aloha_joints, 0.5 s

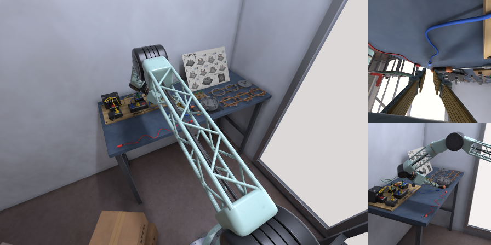R joints -1 73 59 -42 99 -34, 844 -214 57, -60 -67 -44, 75 -66 0, 27. Torso joints 149. Base. Camera 54 172 744, 65 -33 -68, -45 -89 0
[-0.012, 1.273, 1.023, -0.738, 1.733, -0.593, 0.15, 0.149, 0.000, 0.000, 0.000]

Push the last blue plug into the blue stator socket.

[-0.008, 1.290, 1.055, -0.743, 1.690, -0.567, 0.13, 0.149, 0.000, 0.000, 0.000]
